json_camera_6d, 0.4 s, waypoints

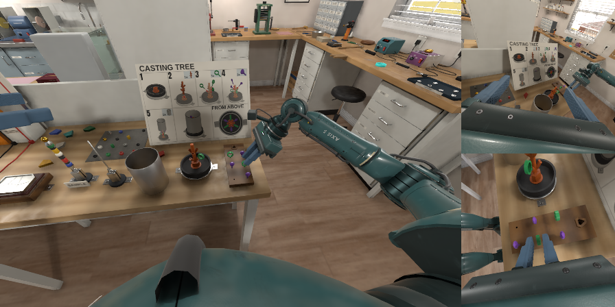R 55 17 566, -56 64 53, -12 -70 71, 19. L -360 -83 299, 49 -37 79, 86 34 -38, 110. Base. Camera 462, 0 -72 -70
{"right": {"position": [0.055, 0.017, 0.566], "rotation": [-0.821, -0.329, -0.467, -0.123, -0.696, 0.708], "gripper": 0.019}, "left": {"position": [-0.360, -0.083, 0.299], "rotation": [0.129, -0.867, -0.482, 0.861, 0.339, -0.378], "gripper": 0.110}, "base": [0.000, 0.000, 0.000]}

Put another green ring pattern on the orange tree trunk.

{"right": {"position": [0.051, 0.031, 0.579], "rotation": [-0.820, -0.324, -0.471, -0.132, -0.694, 0.707], "gripper": 0.019}, "left": {"position": [-0.360, -0.083, 0.299], "rotation": [0.129, -0.867, -0.482, 0.861, 0.339, -0.378], "gripper": 0.110}, "base": [0.000, 0.000, 0.000]}
